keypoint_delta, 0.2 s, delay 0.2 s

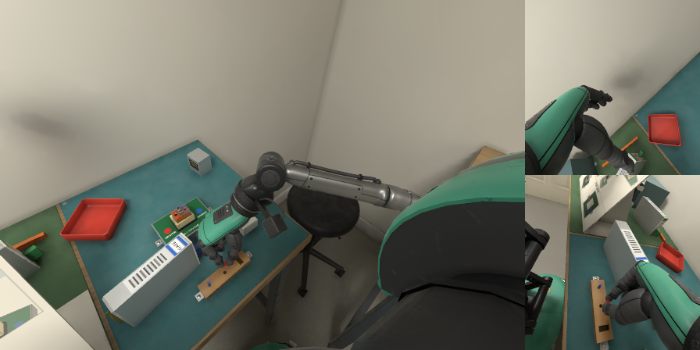R -67 463 205, 5 98 -20, -98 1 -21, 0, tips 15 35 125, 16 52 126, 6 44 69, -10 41 61, -21 40 55. L -425 191 285, 0 100 0, 52 0 -85, 96, tips 15 12 123, 21 -106 124, 4 -106 125, -13 -107 122, -28 -104 102. Base. Camera 525, 2 71 70, 100 -3 0

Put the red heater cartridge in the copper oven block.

R489454507491503510490503520t502507498i500498499m500500500r499500499l501499501 L500500500500500500500500500 B500500500
